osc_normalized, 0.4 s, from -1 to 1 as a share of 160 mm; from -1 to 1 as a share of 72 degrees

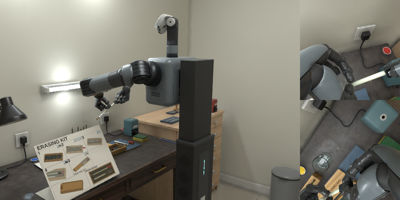R 619 -119 290, 1 89 -45, 4 -45 -89, 0, tips 15 36 123, 24 54 124, 6 45 63, -14 43 57. L 623 -43 249, -34 -58 -74, -91 1 41, 0, tips 17 -35 108, 24 -52 110, 6 -45 63, -14 -43 57. Base. Camera -901 1301 696, 64 -75 -19, -76 -65 0

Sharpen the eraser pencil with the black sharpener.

[-0.006, 0.001, 0.002, -0.002, 0.119, -0.061, 1.00, 0.000, 0.000, 0.000, 0.000, 0.000, 0.000, 0.000, 0.000, 0.000, 0.000, 0.000, 0.000, 0.000, 0.000, 0.000, 0.000, 0.000, 0.000, 0.99, 0.000, 0.000, 0.000, 0.000, 0.000, 0.000, 0.000, 0.000, 0.000, 0.000, 0.000, 0.000, 0.000, 0.000, 0.000]
